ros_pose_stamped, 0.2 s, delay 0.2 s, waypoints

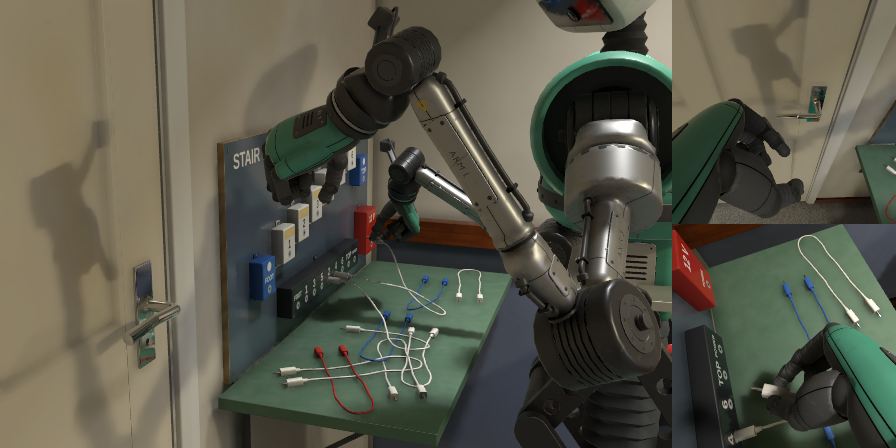R 487 -398 961, 66 -5 -75, -51 -77 -39, 1, tips 15 34 125, 17 57 127, 6 45 63, -10 42 57, -22 41 51. L 338 423 1219, 15 -56 -81, -96 -27 1, 14, tips 15 -26 124, 15 -67 125, 6 -43 74, -10 -41 66, -21 -39 60. Base. Camera 17 1242 1389, 32 -92 -23, -94 -33 1
right_pose: {position: {x: 0.4868, y: -0.3983, z: 0.9607}, orientation: {x: -0.877, y: 0.325, z: -0.340, w: 0.096}}
right_gripper: {position: 0.0014}
right_thumb: {thumb_x: 0.0150, thumb_y: 0.0344, thumb_z: 0.1251}
right_index: {index_x: 0.0170, index_y: 0.0567, index_z: 0.1265}
right_middle: {middle_x: 0.0063, middle_y: 0.0450, middle_z: 0.0633}
right_ring: {ring_x: -0.0099, ring_y: 0.0423, ring_z: 0.0567}
right_little: {little_x: -0.0216, little_y: 0.0412, little_z: 0.0514}
left_pose: {position: {x: 0.3375, y: 0.4227, z: 1.2185}, orientation: {x: 0.760, y: -0.573, z: 0.242, w: 0.189}}
left_gripper: {position: 0.0143}
left_thumb: {thumb_x: 0.0147, thumb_y: -0.0261, thumb_z: 0.1242}
left_index: {index_x: 0.0150, index_y: -0.0672, index_z: 0.1254}
left_middle: {middle_x: 0.0060, middle_y: -0.0434, middle_z: 0.0744}
left_ring: {ring_x: -0.0096, ring_y: -0.0405, ring_z: 0.0662}
left_little: {little_x: -0.0214, little_y: -0.0391, little_z: 0.0597}
base: {forward: 0.0000, left: 0.0000, turn_left: 0.000}

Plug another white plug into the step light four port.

right_pose: {position: {x: 0.4917, y: -0.3777, z: 1.0097}, orientation: {x: -0.823, y: 0.270, z: -0.338, w: 0.367}}
right_gripper: {position: 0.0003}
right_thumb: {thumb_x: 0.0170, thumb_y: 0.0524, thumb_z: 0.1191}
right_index: {index_x: 0.0190, index_y: 0.0386, index_z: 0.1195}
right_middle: {middle_x: 0.0063, middle_y: 0.0447, middle_z: 0.0639}
right_ring: {ring_x: -0.0100, ring_y: 0.0426, ring_z: 0.0566}
right_little: {little_x: -0.0211, little_y: 0.0407, little_z: 0.0520}
left_pose: {position: {x: 0.3373, y: 0.4220, z: 1.2190}, orientation: {x: 0.760, y: -0.573, z: 0.241, w: 0.189}}
left_gripper: {position: 0.0145}
left_thumb: {thumb_x: 0.0153, thumb_y: -0.0267, thumb_z: 0.1247}
left_index: {index_x: 0.0155, index_y: -0.0679, index_z: 0.1256}
left_middle: {middle_x: 0.0068, middle_y: -0.0434, middle_z: 0.0740}
left_ring: {ring_x: -0.0097, ring_y: -0.0408, ring_z: 0.0663}
left_little: {little_x: -0.0211, little_y: -0.0391, little_z: 0.0590}
base: {forward: -0.0004, left: 0.0001, turn_left: 0.000}
